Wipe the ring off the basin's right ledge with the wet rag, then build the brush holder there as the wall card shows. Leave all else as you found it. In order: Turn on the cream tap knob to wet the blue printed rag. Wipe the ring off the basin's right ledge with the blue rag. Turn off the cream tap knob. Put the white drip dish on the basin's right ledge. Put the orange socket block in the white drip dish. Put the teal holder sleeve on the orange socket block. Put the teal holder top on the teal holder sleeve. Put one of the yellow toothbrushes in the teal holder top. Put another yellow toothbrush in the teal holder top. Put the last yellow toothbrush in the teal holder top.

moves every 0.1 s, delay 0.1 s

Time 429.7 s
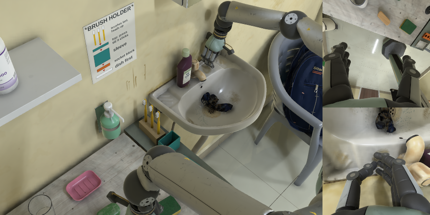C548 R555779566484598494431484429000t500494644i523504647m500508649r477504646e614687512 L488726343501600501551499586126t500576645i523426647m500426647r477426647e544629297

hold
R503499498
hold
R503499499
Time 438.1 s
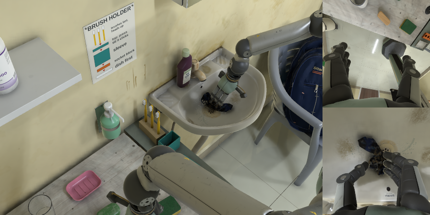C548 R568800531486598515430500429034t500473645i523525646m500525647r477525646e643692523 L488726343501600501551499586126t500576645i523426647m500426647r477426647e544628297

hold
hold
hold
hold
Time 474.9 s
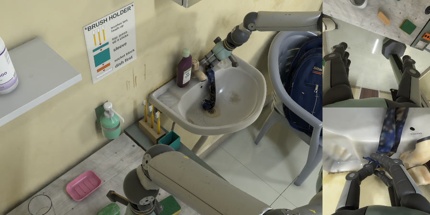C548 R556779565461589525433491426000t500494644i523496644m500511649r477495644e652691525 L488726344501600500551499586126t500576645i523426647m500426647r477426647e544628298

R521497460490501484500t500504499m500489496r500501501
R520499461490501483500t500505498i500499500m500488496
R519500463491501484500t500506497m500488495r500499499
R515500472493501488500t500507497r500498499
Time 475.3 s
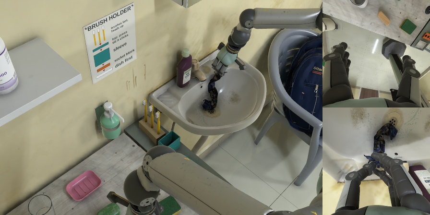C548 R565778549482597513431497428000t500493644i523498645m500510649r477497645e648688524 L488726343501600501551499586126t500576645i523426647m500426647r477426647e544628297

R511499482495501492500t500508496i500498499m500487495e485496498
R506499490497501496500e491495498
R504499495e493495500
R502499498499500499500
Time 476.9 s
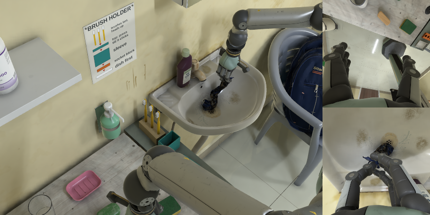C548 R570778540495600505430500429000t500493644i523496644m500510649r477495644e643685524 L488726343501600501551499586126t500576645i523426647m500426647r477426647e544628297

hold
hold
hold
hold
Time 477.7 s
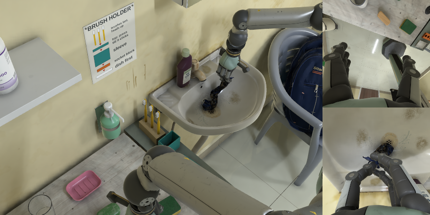C548 R570778540495600505430500429000t500493644i523496644m500510649r477495644e643685524 L488726343501600501551499586126t500576645i523426647m500426647r477426647e544628297

R491499511e487496496
R483497520499500502500e477493494
R475496529498500504500e469495491
R471496533498500504500e460501486
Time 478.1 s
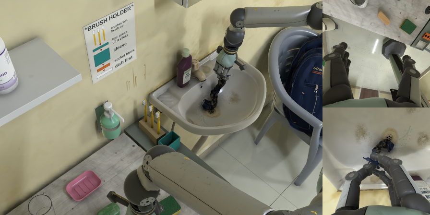C548 R566777545494600504430499429000t500493644i523496644m500510649r477495644e638683523 L488726343501600501551499586126t500576645i523426647m500426647r477426647e544628297

R472497532498500504500e453503482
R481502527498500503500e456507479
R491506523t500508496e462510479
R500509517501500501500e474514485
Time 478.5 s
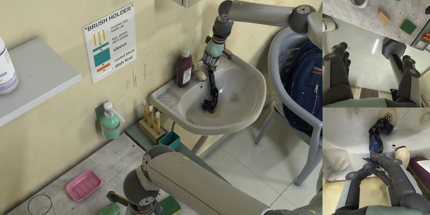C548 R554777559488599500430492429000t500493644i523496644m500510649r477495644e620684516 L488726343501600501551499586126t500576645i523426647m500426647r477426647e544628297

R503508511e484512489
R504506505
hold
hold
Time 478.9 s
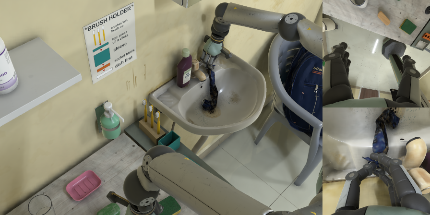C548 R554781564488599500430492429000t500493644i523496644m500510649r477495644e613688512 L488726343501600501551499586126t500576645i523426647m500426647r477426647e544628297

hold
hold
R503499498
R504499497
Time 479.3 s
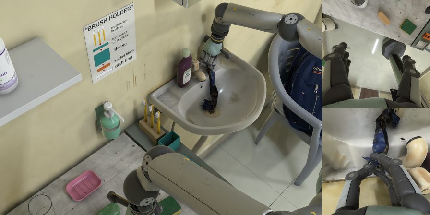C548 R553781564488599501430492429000t500493644i523496644m500510649r477495644e613688511 L488726343501600501551499586126t500576645i523426647m500426647r477426647e544628297

hold
hold
hold
R502500498
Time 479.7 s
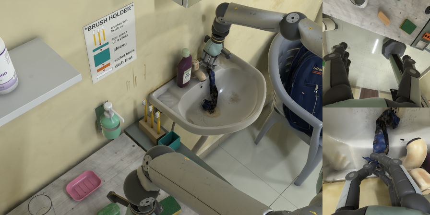C548 R554781564488599501430492429000t500493644i523496644m500510649r477495644e615688512 L488726343501600501551499586126t500576645i523426647m500426647r477426647e544628297

hold
hold
hold
hold
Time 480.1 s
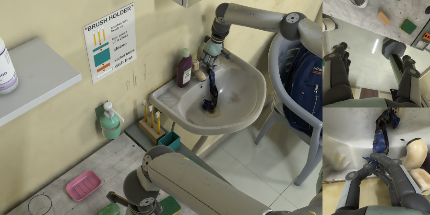C548 R554781564488599501430492429000t500493644i523496644m500510649r477495644e615688512 L488726343501600501551499586126t500576645i523426647m500426647r477426647e544628297

R504502501
R507506504499499500500
R508507505
R507506504
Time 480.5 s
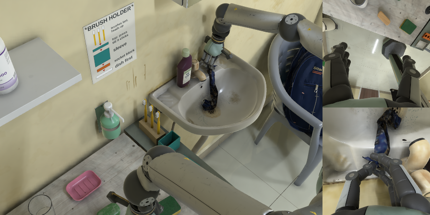C548 R555783565488599500431491429000t500493644i523496644m500510649r477495644e613690511 L488726343501600501551499586126t500576645i523426647m500426647r477426647e544628297

R502506498
R496506492
R491506487m500487495
R489506485
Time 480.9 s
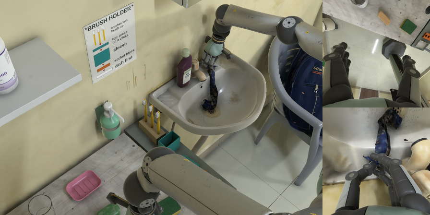C548 R555783565487599500431491428000t500493644i523495644m500510649r477495644e612691510 L488726343501600501551499586126t500576645i523426647m500426647r477426647e544628297

R497506493
R507506502
R514506509
R516506512
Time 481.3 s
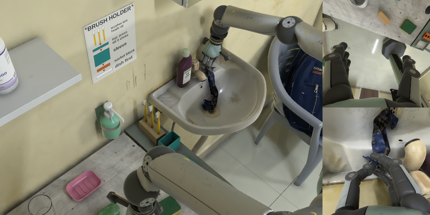C548 R553783563487599500431491428000t500494643i523495644m500511649r477495644e611690510 L488726343501600501551499586126t500576645i523426647m500426647r477426647e544628298

R509506504
R499506494
R492506487
R489506484
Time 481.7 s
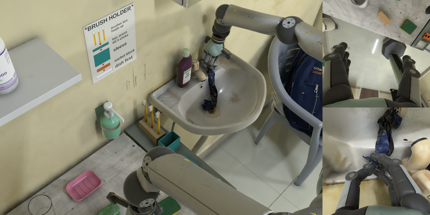C548 R555783565487599500431491428000t500494643i523495644m500510649r477495644e612691510 L488726343501600501551499586126t500576645i523426647m500426647r477426647e544628297

R497506492
R507506502
R514506509
R516506512
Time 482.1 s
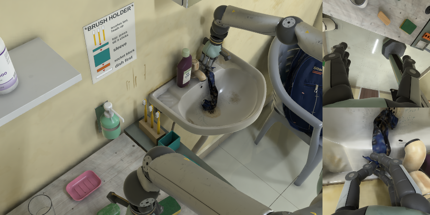C548 R553783563487599500431491428000t500494643i523495644m500511649r477495644e611691510 L488726343501600501551499586126t500576645i523426647m500426647r477426647e544628298

R509506504
R499507494
R492506487
R489506484
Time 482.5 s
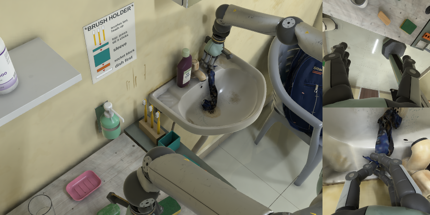C548 R555783565487599500431491429000t500494643i523495644m500510649r477495644e612691510 L488726343501600501551499586126t500576645i523426647m500426647r477426647e544628297

R497506492
R506506502
R513506509
R517506512
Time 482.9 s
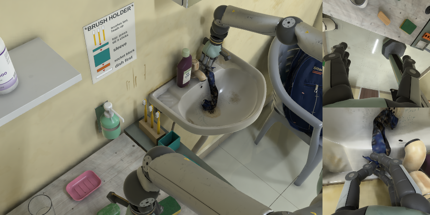C548 R553783563487599500431491428000t500494643i523495644m500511649r477495644e611691510 L488726343501600501551499586126t500576645i523426647m500426647r477426647e544628298

R514506509
R509507504
hold
hold
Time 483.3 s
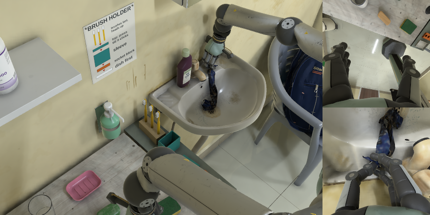C548 R556783566487599499431490428000t500494643i523495644m500511649r477495644e611691510 L488726343501600501551499586126t500576645i523426647m500426647r477426647e544628297

hold
hold
hold
hold
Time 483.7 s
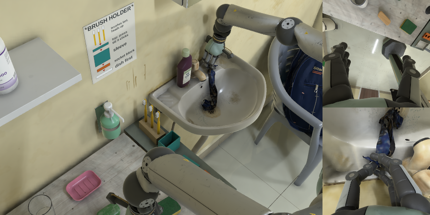C548 R556783566487599499431490428000t500494643i523495644m500511649r477495644e611691510 L488726343501600501551499586126t500576645i523426647m500426647r477426647e544628298

hold
hold
hold
hold
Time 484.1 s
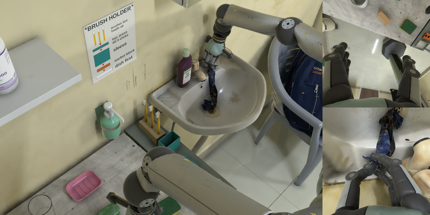C548 R556783566487599499431490428000t500494643i523495644m500511649r477495644e611691510 L488726343501600501551499586126t500576645i523426647m500426647r477426647e544628298

hold
hold
hold
hold
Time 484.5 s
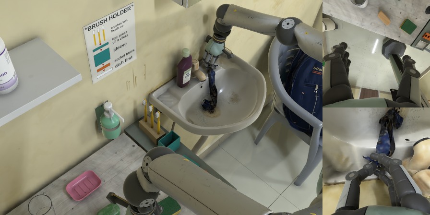C548 R556783566487599499431490428000t500494643i523495644m500511649r477495644e611691510 L488726343501600501551499586126t500576645i523426647m500426647r477426647e544628298

hold
hold
hold
hold
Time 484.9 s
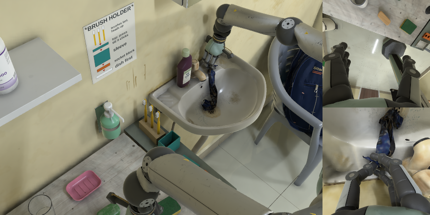C548 R556783566487599499431490428000t500494643i523495644m500511649r477495644e611691510 L488726343501600501551499586126t500576645i523426647m500426647r477426647e544628298

hold
hold
hold
hold
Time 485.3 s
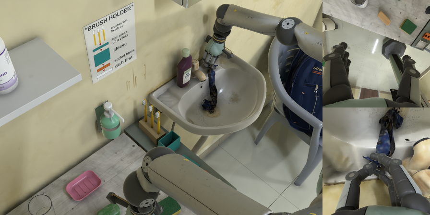C548 R556783566487599499431490428000t500494643i523495644m500511649r477495644e611691510 L488726343501600501551499586126t500576645i523426647m500426647r477426647e544628298

hold
R505497499
R509494496
R512490488500501499500
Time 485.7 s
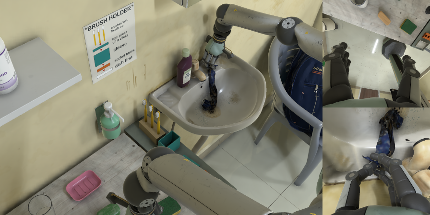C548 R556782566487599500431491428000t500494643i523495644m500511649r477495644e612691511 L488726343501600501551499586126t500576645i523426647m500426647r477426647e544628298

R514485479501501499500
R517486468502500498500
R520494460502500496500
R520498457502500496500
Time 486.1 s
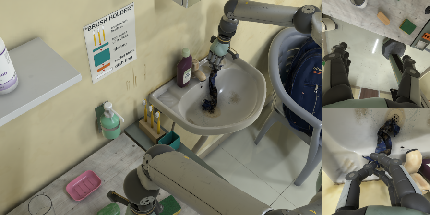C548 R562778559490599501430494429000t500494643i523495644m500511649r477495644e630685520 L488726344501600501551499586126t500576645i523426647m500426647r477426647e544628297

R518500459502500496500
R514500469e513496504
R509500481500500498500e503495501
R506499490e499494500
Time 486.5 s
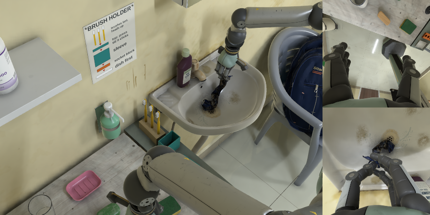C548 R569778542495600505430500429000t500494643i523495644m500511649r477495644e642684523 L488726343501600501551499586126t500576645i523426647m500426647r477426647e544628297

R503500494e497495500
hold
R501499499
hold
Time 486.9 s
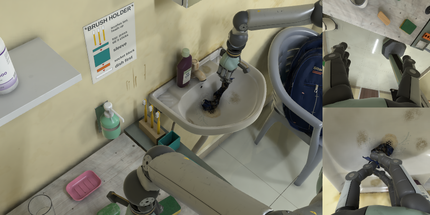C548 R571778539496600505429501429000t500494643i523495644m500511649r477495644e642682524 L488726343501600501551499586126t500576645i523426647m500426647r477426647e544628297

hold
hold
hold
hold
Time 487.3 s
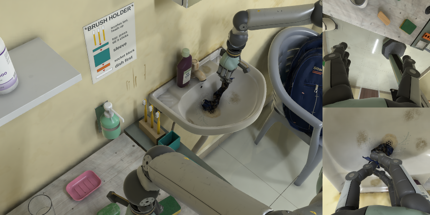C548 R571778539496600505430500429000t500494643i523495644m500511649r477495644e642682524 L488726343501600501551499586126t500576645i523426647m500426647r477426647e544628297

R500499500
hold
R500499500
hold
